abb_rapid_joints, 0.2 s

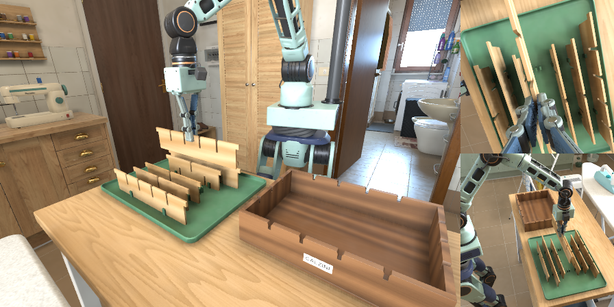R joints 8 32 -19 93 12 56 -109, 519 -192 184, 0 0 -100, 98 -19 0, 4. Torso joints 403. Base. Camera 1035 201 364, -83 -43 -36, -45 89 -4
MoveAbsJ [7.9,32.4,-18.5,92.9,11.8,56.4,-109.2], vmax, fine, tool0;
g_MoveTo 3.8;
Set_torso [402.9];
Set_base [0.0,0.0,0.0];

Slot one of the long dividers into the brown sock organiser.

MoveAbsJ [2.6,29.3,-17.9,96.1,10.5,56.5,-103.2], vmax, fine, tool0;
g_MoveTo 0.0;
Set_base [-0.1,0.1,0.0];
